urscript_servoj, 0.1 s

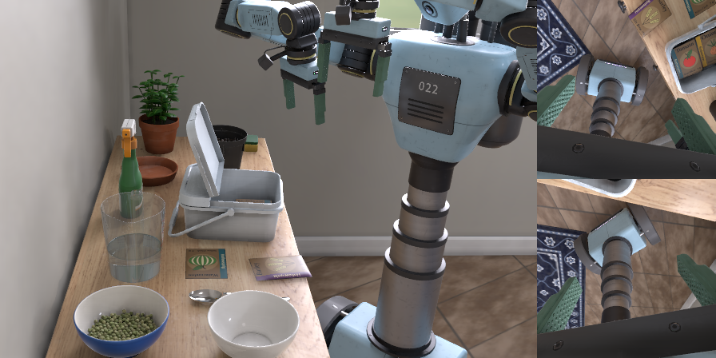R joints 112 59 -90 130 -59 96 -86, 277 -215 253, -17 6 -98, -34 -94 0, 109. L joints 128 4 -100 70 128 -97 65, 421 -24 386, 0 0 -100, 0 -100 0, 110. Torso joints 243. Camera 1394 537 678, -73 -55 -41, -62 78 6
servoj([1.9500, 1.0284, -1.5720, 2.2769, -1.0313, 1.6799, -1.5007]) # right
rq_move(3) # right
servoj([2.2382, 0.0714, -1.7392, 1.2231, 2.2341, -1.6987, 1.1402]) # left
rq_move(0) # left
set_torso([0.243])

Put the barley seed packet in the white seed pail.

servoj([1.9060, 0.9382, -1.5914, 2.1961, -1.0980, 1.6478, -1.4852]) # right
rq_move(13) # right
servoj([2.2409, 0.1004, -1.7363, 1.2492, 2.2308, -1.7019, 1.1388]) # left
